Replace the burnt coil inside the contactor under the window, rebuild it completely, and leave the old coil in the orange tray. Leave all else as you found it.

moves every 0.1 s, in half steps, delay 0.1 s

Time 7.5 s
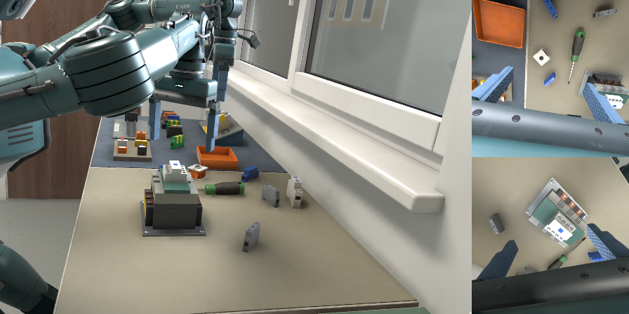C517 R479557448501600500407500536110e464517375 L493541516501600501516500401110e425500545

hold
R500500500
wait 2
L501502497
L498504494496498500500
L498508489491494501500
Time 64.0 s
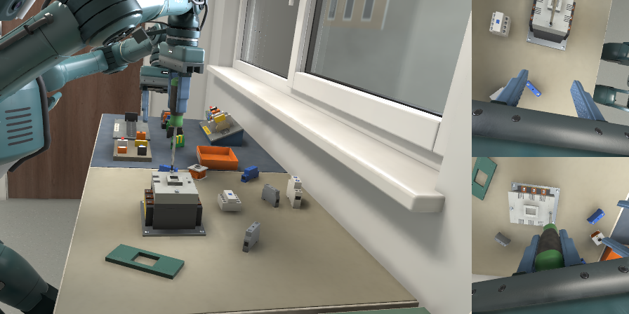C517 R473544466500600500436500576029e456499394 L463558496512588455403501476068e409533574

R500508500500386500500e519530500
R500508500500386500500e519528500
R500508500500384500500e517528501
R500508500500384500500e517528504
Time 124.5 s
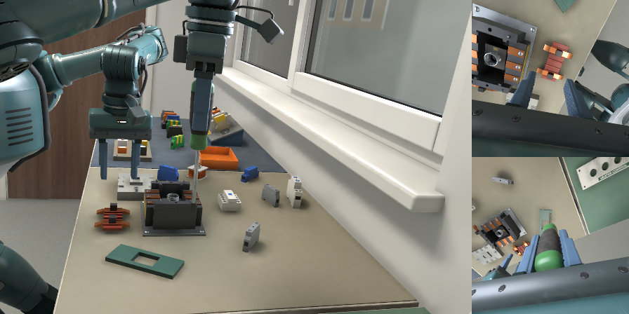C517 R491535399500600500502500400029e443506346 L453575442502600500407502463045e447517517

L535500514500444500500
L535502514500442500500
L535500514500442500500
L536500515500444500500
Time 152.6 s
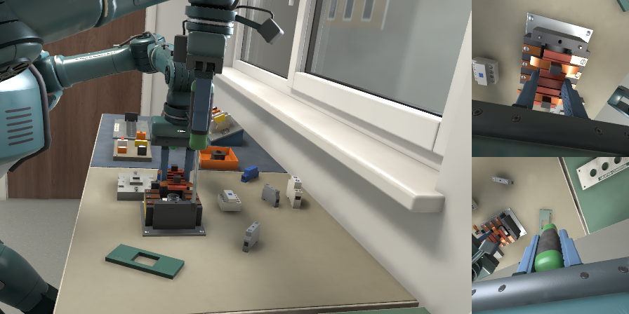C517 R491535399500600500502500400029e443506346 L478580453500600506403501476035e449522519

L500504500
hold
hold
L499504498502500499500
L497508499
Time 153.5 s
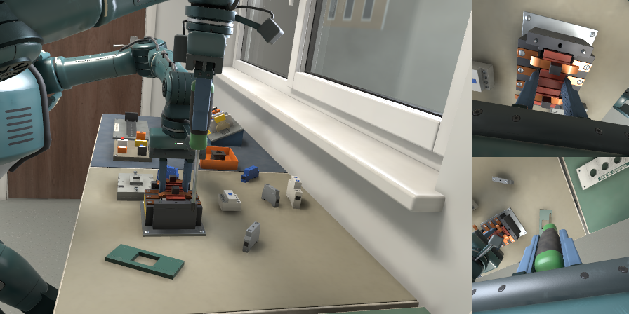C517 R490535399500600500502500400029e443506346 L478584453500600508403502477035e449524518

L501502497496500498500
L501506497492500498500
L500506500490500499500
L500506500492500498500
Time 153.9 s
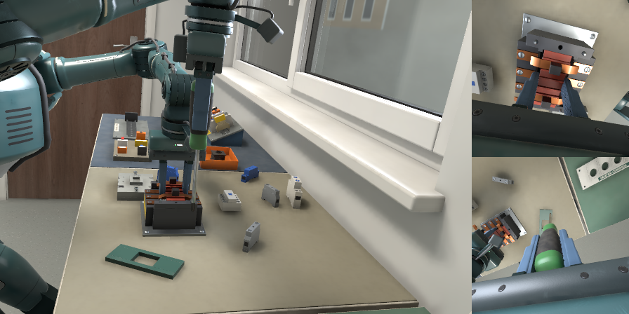C517 R490535400500600500502500400029e443506346 L478585453501600505403502477035e449525520

L500506500
L500506500
hold
hold
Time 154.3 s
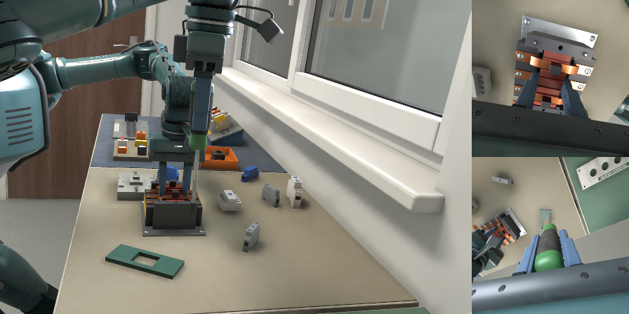C517 R490535399500600500502500400029e443506346 L478587453502600502403502477035e449526522

L500500500
hold
hold
hold
L500500500500500500510
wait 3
L500490500
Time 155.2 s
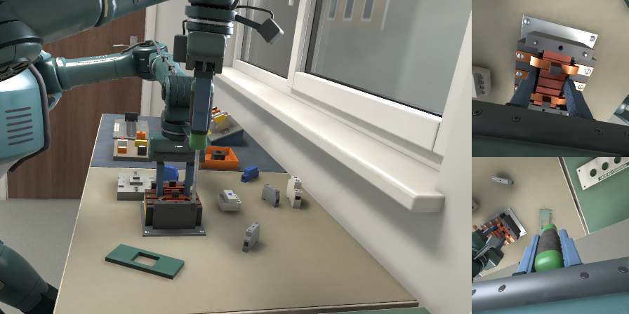C517 R490535399500600500502500400029e443506346 L478587453502600501403502477045e449526522

L500468500
L500446507
L501432521
L505440542
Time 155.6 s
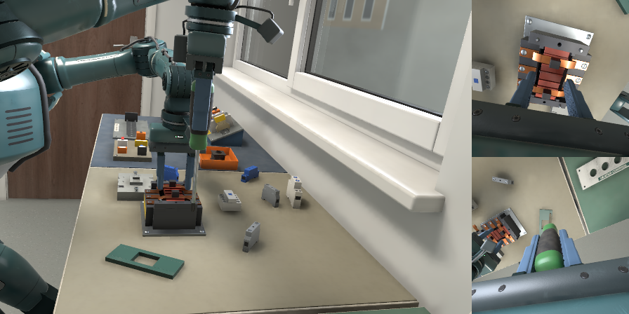C517 R490535399500600500502500400029e443506346 L478580453502600501403502477045e448523522

L509468570497500499500e477486557
L510492591e472498575
L510500598e470508576
L509516585e474516564
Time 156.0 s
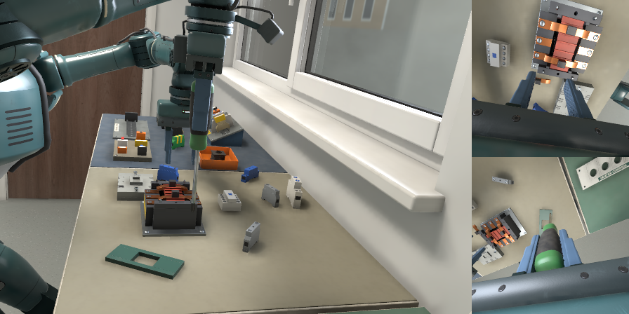C517 R490535399500600500502500400029e443506346 L480572468502600500403502476045e443520534

L505548556e486528545
L504570528e496534527
L502568511e502530511
L499548503
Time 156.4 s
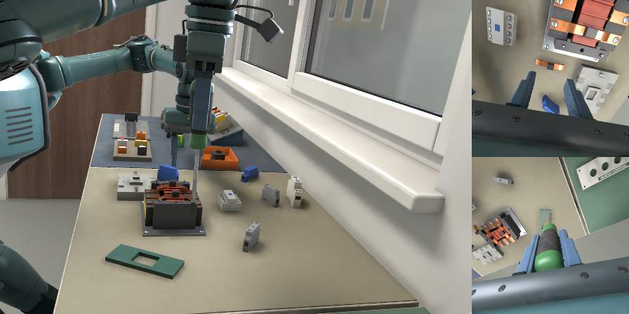C517 R490535400500600500502500400029e443506346 L481581481502600500403502477045e440526545

L500522500
L499506498498500501500
hold
hold
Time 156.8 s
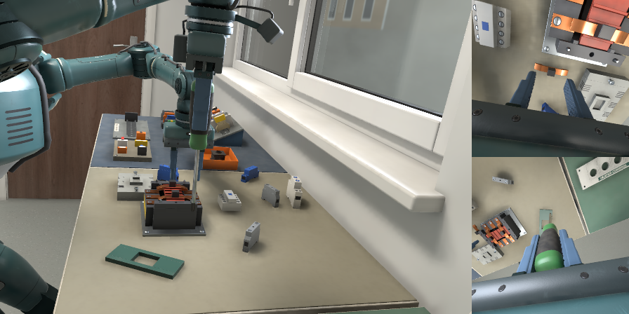C517 R490535399500600500502500400029e443506346 L481587481502600500403502477045e440529545

L502512499500500500479
L500526500
L500532500
L500530500500498500500
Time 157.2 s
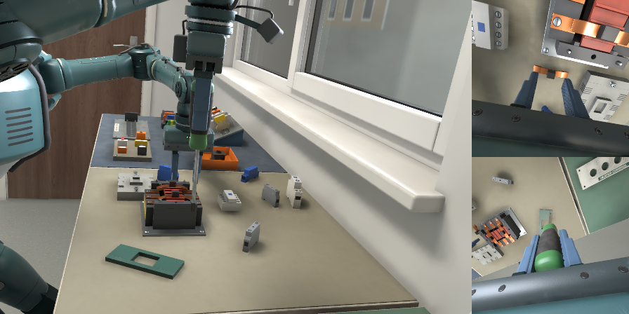C517 R490535399500600500502500400029e443506346 L481590481502600500403501477034e441530545

L500526500
L498524501
L500514500
hold
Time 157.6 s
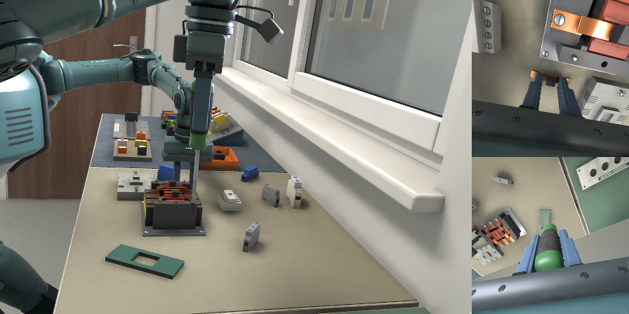C517 R490535399500600500502500400029e443506346 L481596481501600500403501476024e441534545

hold
hold
L500500500500500500485
hold
hold
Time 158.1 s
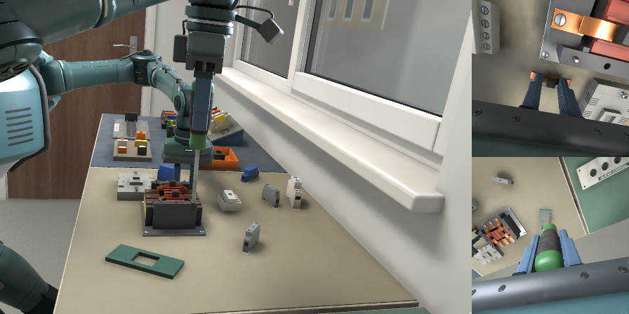C517 R490535399500600500502500400029e443506346 L481597481501600500403501476021e441534545

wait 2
L500500500500500500496
L500492500500500500504
L500478500
L500456500e496472498
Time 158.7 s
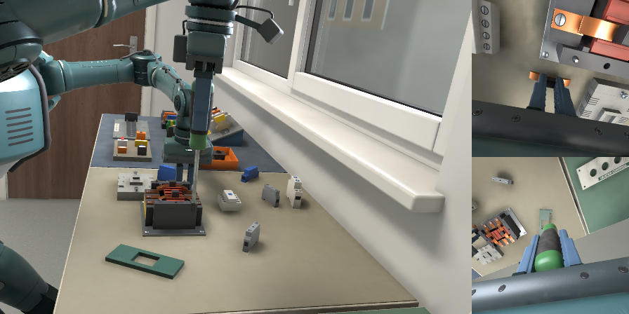C517 R490535399500600500502500400029e443506346 L481596481501600500403501476013e441534545

L500430500
L500412500
L500404500
L497418481
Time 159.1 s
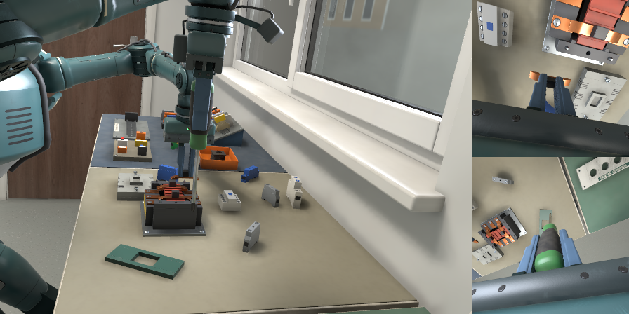C517 R490535399500600500502500400029e443506346 L481582481502600500403502476013e440526545

L494450442e515468453
L492478413e525476432
L491494404e528486425
L490510409e526496429
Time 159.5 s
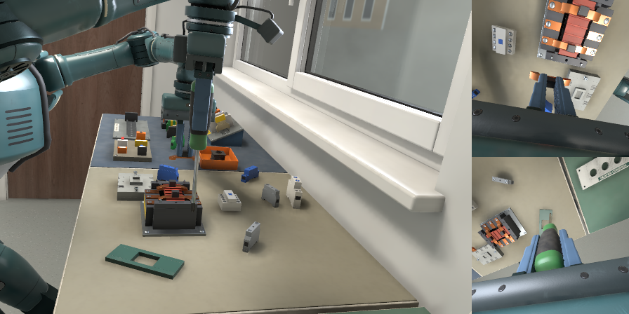C517 R490535399500600500502500400029e443506346 L480569470501600500403501476013e442520536

L491530423
L495546447
L498554478
L500544496
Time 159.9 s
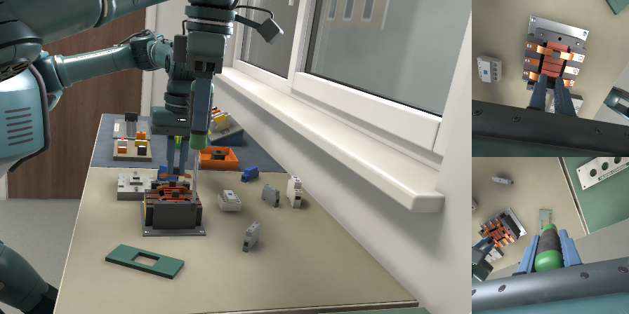C517 R490535399500600500502500400029e443506346 L478575453501600500403501476013e448521522

L501520502
hold
hold
hold
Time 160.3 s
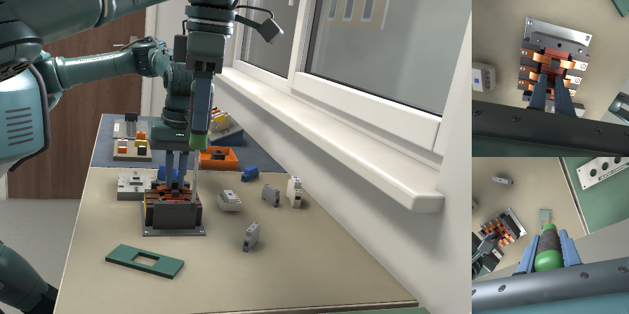C517 R490535399500600500502500400029e443506346 L478581453501600500403501476013e449524523

L500502500
L499504498502502499500
L497508499
L498508501
L500508500
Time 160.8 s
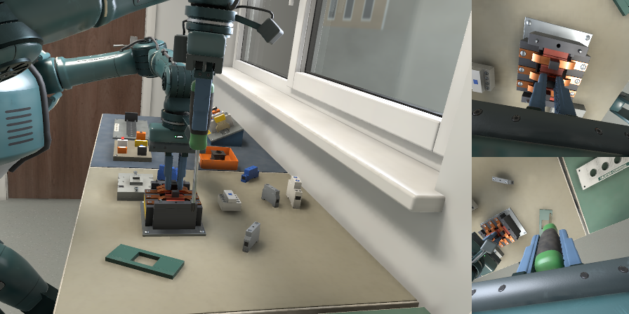C517 R490535399500600500502500400029e443506346 L478582453502600500403502477013e449524522

L500508500
hold
L500504500
hold
hold
L500500500
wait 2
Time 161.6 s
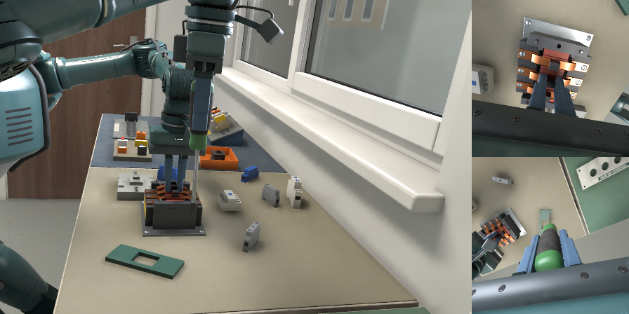C517 R490535399500600500502500400029e443506346 L478583453502600500403502477013e449525522

hold
L500500500500500500540
L500502500500500500540
L500502500500500500540
L500500500500500500540
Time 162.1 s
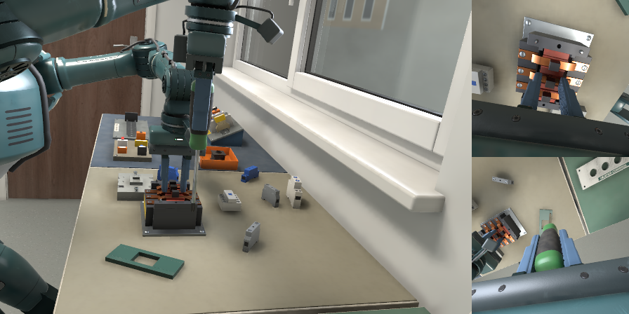C517 R490535399500600500502500400029e443506346 L478583453502600500403502477032e449525522

L500500500500500500540
L500500500500500500540
L500500500500500500540
L500500500500500500532
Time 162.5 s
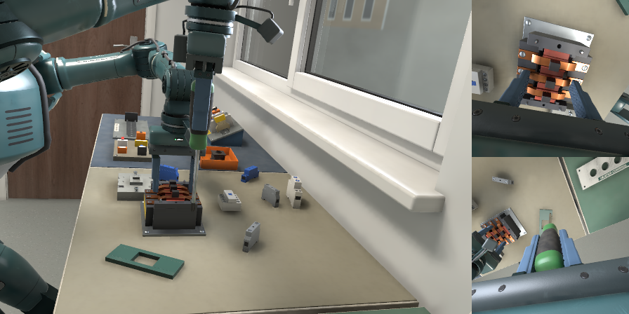C517 R490535399500600500502500400029e443506346 L478583453502600500403502477068e449525522

hold
hold
hold
hold
